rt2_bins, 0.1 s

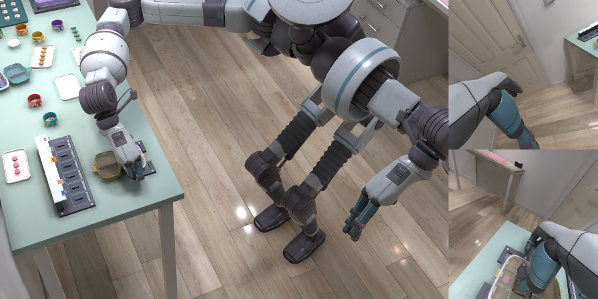R 685 -119 820, -15 -2 -99, 22 97 -5, 24, tips 24 27 134, 25 89 135, 9 54 92. L 420 511 1088, 0 0 -100, -100 0 0, 119, tips 21 14 152, 30 -130 154, 6 -130 154. Base. Camera 1146 823 2066, -44 -50 -74, -79 62 4

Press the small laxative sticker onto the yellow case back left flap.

0 129 128 127 128 128 128 203 128 128 127 128 128 128 128 128 128 128 128 128 128 128 128 0 128 128 128 128 128 128 128 128 128 128 128 128
